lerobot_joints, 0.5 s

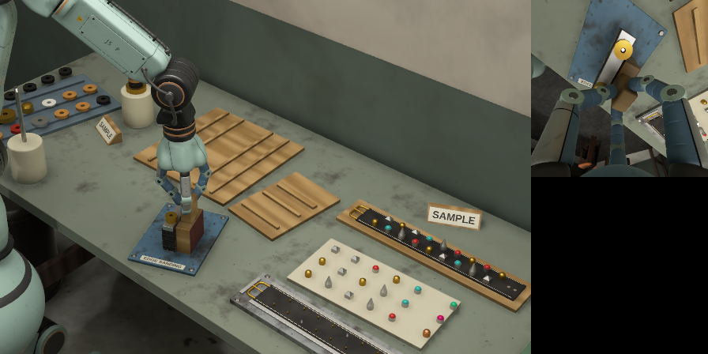R joints 53 2 121 11 48 11, 220 -300 112, 1 -5 -100, 33 -94 5, 24, tips 0 -12 144, 23 8 145, -22 8 145. Torso joints 147. Base. Camera -756 -1235 1133, 65 49 -58, 62 -78 2
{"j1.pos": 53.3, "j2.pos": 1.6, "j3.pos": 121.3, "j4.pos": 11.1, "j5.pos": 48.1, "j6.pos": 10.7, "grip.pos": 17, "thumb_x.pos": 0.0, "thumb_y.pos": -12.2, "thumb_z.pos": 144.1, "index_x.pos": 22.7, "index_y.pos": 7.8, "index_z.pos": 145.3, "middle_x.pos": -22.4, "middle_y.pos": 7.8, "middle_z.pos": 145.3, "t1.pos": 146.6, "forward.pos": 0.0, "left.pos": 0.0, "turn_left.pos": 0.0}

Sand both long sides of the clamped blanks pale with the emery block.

{"j1.pos": 51.7, "j2.pos": 2.4, "j3.pos": 120.0, "j4.pos": 10.6, "j5.pos": 49.2, "j6.pos": 12.7, "grip.pos": 6, "thumb_x.pos": 0.0, "thumb_y.pos": -12.1, "thumb_z.pos": 144.3, "index_x.pos": -12.3, "index_y.pos": 2.6, "index_z.pos": 125.3, "middle_x.pos": 13.5, "middle_y.pos": 2.6, "middle_z.pos": 125.2, "t1.pos": 146.6, "forward.pos": 0.1, "left.pos": 0.1, "turn_left.pos": 0.0}
